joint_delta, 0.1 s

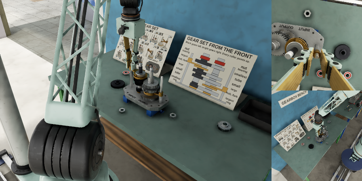R joints -33 35 104 0 41 33, 658 413 201, 0 0 -100, -1 100 0, 21. Torso joints 155. Camera -160 -394 798, 61 57 -55, 69 -73 0

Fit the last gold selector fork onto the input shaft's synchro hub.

R501504501500494499490
